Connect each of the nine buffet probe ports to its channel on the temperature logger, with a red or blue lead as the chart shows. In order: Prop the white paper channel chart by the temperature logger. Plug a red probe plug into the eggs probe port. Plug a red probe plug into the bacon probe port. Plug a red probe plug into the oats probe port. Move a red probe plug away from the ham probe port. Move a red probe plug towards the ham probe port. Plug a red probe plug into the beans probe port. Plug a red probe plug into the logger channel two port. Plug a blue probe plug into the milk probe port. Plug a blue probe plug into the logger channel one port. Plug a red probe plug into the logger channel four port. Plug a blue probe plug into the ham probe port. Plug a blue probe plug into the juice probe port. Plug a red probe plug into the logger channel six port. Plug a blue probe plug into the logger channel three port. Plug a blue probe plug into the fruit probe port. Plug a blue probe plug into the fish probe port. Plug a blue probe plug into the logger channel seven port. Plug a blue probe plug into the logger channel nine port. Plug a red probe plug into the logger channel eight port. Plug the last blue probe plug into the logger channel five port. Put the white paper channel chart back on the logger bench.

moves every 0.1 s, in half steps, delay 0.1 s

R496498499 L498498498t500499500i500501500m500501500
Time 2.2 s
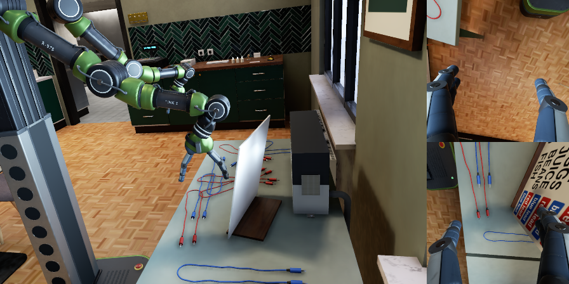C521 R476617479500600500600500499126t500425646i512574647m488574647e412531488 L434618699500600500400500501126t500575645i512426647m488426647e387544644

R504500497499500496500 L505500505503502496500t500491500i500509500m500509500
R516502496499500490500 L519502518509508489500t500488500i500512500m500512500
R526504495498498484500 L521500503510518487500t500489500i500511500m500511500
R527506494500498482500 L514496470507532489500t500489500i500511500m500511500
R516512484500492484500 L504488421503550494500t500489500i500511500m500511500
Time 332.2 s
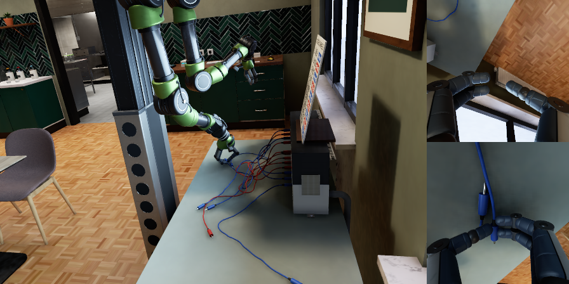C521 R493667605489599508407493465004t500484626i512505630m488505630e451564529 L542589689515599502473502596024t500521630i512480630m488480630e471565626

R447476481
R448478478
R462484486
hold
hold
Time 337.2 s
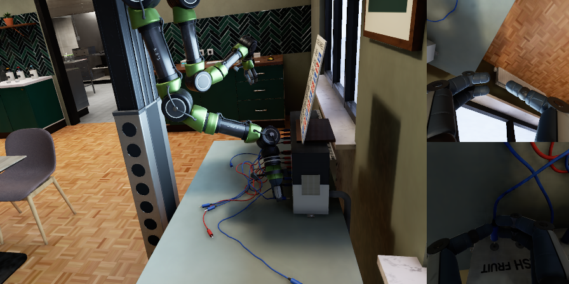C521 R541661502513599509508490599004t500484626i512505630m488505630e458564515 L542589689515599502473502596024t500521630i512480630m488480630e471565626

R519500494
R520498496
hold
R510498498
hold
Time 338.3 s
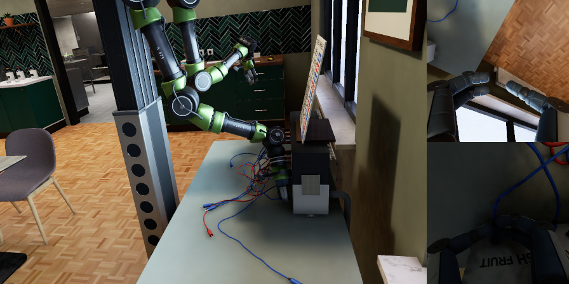C521 R546661501512599509508490599003t500485626i512505630m488505630e464563515 L542589689516599502473502596024t500521630i512480630m488480630e471565626

R530492496
R528492496
R528492496
R528494496
R526496496
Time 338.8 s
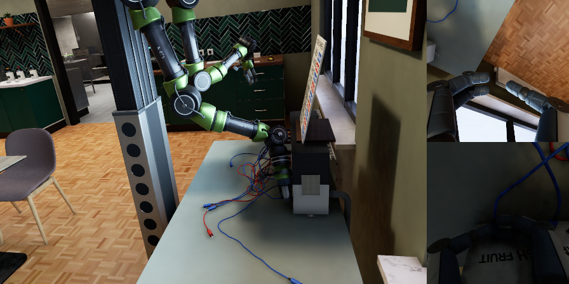C521 R547661500511599509508490599003t500485625i512505630m488505630e467562515 L541589689516599502473502596024t500521630i512480630m488480630e471565626

R524498497
R516500497
R508502498
R500504500
R492506500
R492506500
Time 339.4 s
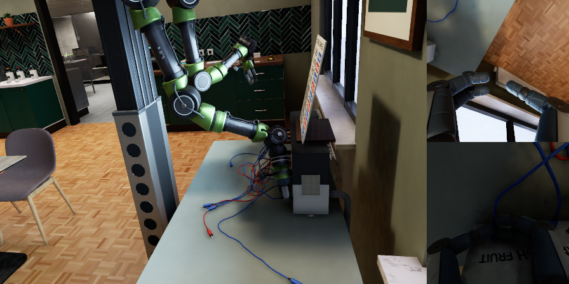C521 R547661500512599509508490599002t500485625i512505630m488505630e466563515 L542589689516599502473502596024t500521630i512480630m488480630e471565626

hold
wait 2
R498502500t500511494i500490493m500488492
R500500500t500504499i500500497m500499496
Rt500496503i500511500m500511499
R500498500502500500500t500493504i500515501m500515500
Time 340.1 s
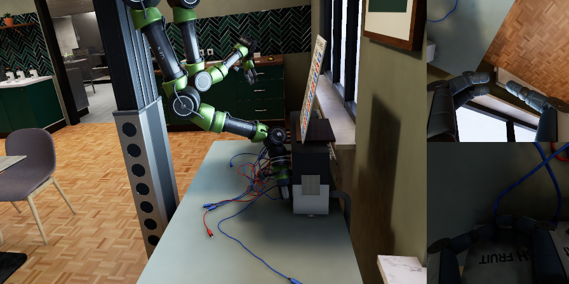C521 R547661500512599509507490599006t500485626i512508629m488508629e465563515 L542589689515599502473502596024t500521630i512480630m488480630e471565626

Rt500492504i500514501m500514501
R498500500t500494503i500507501m500507501
Rt500498501
Rt500501500
hold
hold
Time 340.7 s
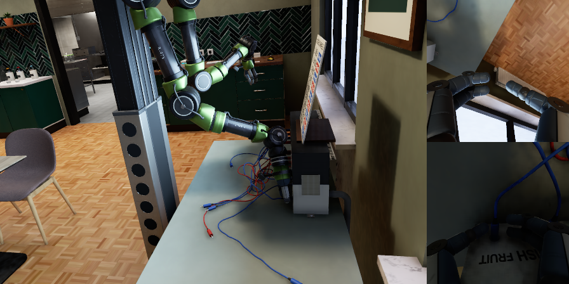C521 R547661501513599510507489599025t500478630i512521630m488520630e465563515 L542589689515599502473502596024t500521630i512480630m488480630e471565626

R486474501
R472452504
R446442507500508500500
R420448509500518500500
R389462505498546500500
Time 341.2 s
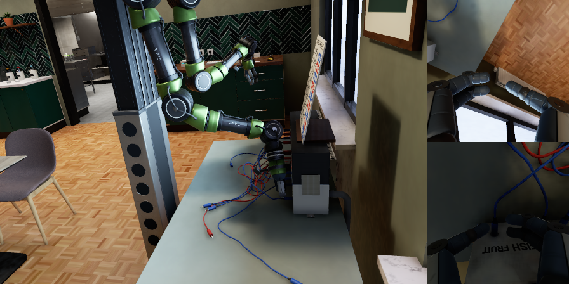C521 R542655501513599509509490599025t500479630i512521630m488520630e458564515 L542589689515599502473502596024t500521630i512480630m488480630e471565626

R363476499498572498500
R352488497496592499500
R350492497496602501500
R360494503498608500500
R368496506498608500500
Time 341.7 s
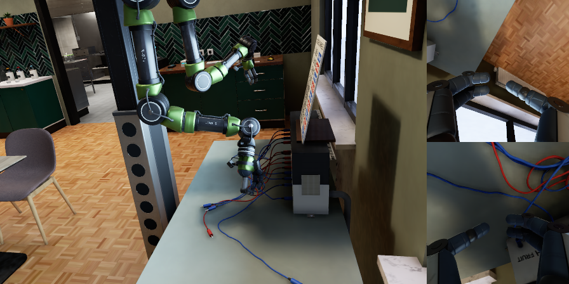C521 R513650501516599498565491576025t500479630i512521630m488520630e434565515 L542589689515599502473502596024t500521630i512480630m488480630e471565626

R382498511498608500500
R395500514500608502500
R408500518500610502500
R418502520500610502500
R431504523500608502500
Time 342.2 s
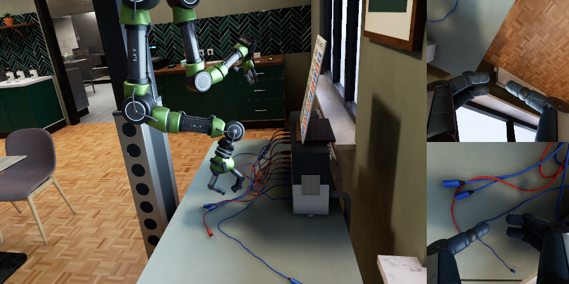C521 R492650504511599487599491511025t500479630i512521630m488520630e423563516 L542589689515599502473502596024t500521630i512480630m488480630e471565626

R444506524502608502500
R456506526502608502500
R469508527504608501500
R484510528504606501500
R491514526504598501500
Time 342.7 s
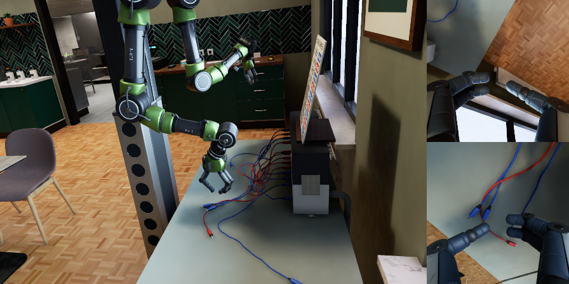C521 R483652509499599485580492440025t500479630i512521630m488520630e419562519 L542589689516599502473502596024t500521630i512480630m488480630e471565626

R496524519502572502500
R499534513502544502500
R499532506502522500500
R500524502
hold
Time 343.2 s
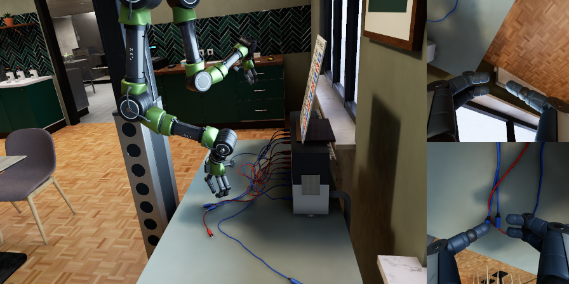C521 R483657512494599487556493417025t500479630i512521630m488520630e421562520 L542589689515599502473502596024t500521630i512480630m488480630e471565626

R500506498500502500500
hold
hold
hold
R489514486500510500500t500503500i500496500m500497500
R480530474500518500500t500504498i500497499m500498499
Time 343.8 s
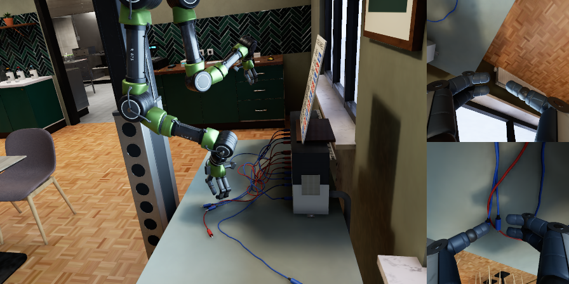C521 R483658512493599488555493416025t500479630i512521630m488520630e421562520 L542589689515599502473502596024t500521630i512480630m488480630e471565626

R480540472500520500500t500503500i500497500m500497500
R485540479500514498500t500504498i500497499m500497499
R491536488t500508496i500494498m500494498
R496530491500500500500t500499501i500500501m500500501
R500522490500494500500
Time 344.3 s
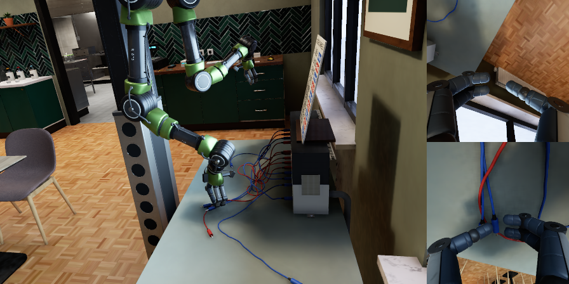C521 R480666508493599488546493411011t500487626i512514629m488515629e424563523 L542589689515599502473502596024t500521630i512480630m488480630e471565626

R504514489500490500500
R505508487500488500500i500501500
R505506487500486500500
R505506485500484500500
R507506484500482500500
